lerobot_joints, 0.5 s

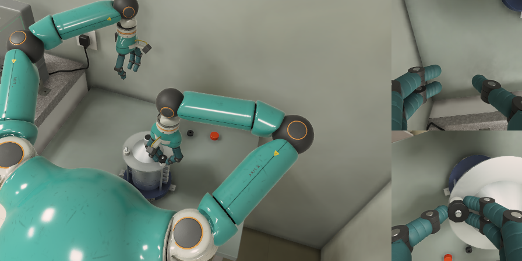R joints 136 60 -76 130 117 -83 17, 320 -59 202, 2 4 -100, 12 99 4, 16, tips 0 -17 144, 12 16 146, -12 17 146. L joints 129 61 -76 78 -73 105 -137, 560 186 264, 0 0 -100, -100 9 0, 37, tips 0 28 146, 12 -27 146, -12 -26 146. Torso joints 394. Base. Camera -238 -270 999, 65 15 -74, 35 -93 12
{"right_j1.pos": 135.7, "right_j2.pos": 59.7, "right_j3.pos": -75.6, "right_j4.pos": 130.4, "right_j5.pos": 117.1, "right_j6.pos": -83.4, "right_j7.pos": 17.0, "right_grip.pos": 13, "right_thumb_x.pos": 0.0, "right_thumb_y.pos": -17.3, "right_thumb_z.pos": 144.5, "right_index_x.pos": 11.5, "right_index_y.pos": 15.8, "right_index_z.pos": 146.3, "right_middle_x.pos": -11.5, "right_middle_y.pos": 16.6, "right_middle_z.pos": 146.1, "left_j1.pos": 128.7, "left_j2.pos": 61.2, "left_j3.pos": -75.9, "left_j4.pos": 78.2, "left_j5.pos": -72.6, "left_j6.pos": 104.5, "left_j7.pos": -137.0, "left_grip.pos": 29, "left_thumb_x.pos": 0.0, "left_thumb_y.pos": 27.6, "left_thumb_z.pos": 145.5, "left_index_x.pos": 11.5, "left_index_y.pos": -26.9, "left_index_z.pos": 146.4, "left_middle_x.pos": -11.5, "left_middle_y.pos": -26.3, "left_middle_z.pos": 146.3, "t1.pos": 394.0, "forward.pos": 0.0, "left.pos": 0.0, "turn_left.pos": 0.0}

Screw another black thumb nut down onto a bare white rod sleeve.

{"right_j1.pos": 144.7, "right_j2.pos": 60.5, "right_j3.pos": -85.6, "right_j4.pos": 130.5, "right_j5.pos": 120.3, "right_j6.pos": -76.7, "right_j7.pos": 79.9, "right_grip.pos": 1, "right_thumb_x.pos": 0.0, "right_thumb_y.pos": -6.1, "right_thumb_z.pos": 139.8, "right_index_x.pos": 11.5, "right_index_y.pos": 6.3, "right_index_z.pos": 142.6, "right_middle_x.pos": -11.5, "right_middle_y.pos": 8.9, "right_middle_z.pos": 143.3, "left_j1.pos": 128.7, "left_j2.pos": 61.3, "left_j3.pos": -75.9, "left_j4.pos": 78.3, "left_j5.pos": -72.5, "left_j6.pos": 104.6, "left_j7.pos": -137.0, "left_grip.pos": 30, "left_thumb_x.pos": 0.0, "left_thumb_y.pos": 27.1, "left_thumb_z.pos": 145.6, "left_index_x.pos": 11.5, "left_index_y.pos": -26.9, "left_index_z.pos": 146.1, "left_middle_x.pos": -11.5, "left_middle_y.pos": -26.7, "left_middle_z.pos": 146.2, "t1.pos": 393.8, "forward.pos": 0.0, "left.pos": 0.0, "turn_left.pos": 0.0}
